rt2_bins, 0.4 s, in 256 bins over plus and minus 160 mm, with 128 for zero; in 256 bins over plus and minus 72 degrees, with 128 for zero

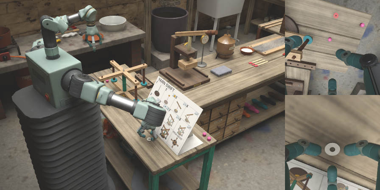R 380 -324 782, 0 0 -100, 15 99 0, 42, tips 0 -29 133, 25 15 133, -25 14 132. L 487 389 1093, -1 0 -100, -57 82 0, 82, tips 0 15 147, 56 -33 147, -57 -33 146. Base. Camera -490 -1278 1959, 54 63 -56, 76 -65 -1

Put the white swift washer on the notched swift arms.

0 128 128 116 128 128 128 180 128 128 128 128 128 128 128 128 128 128 128 128 128 128 128 108 128 128 128 128 128 128 128 128 128 128 128 128
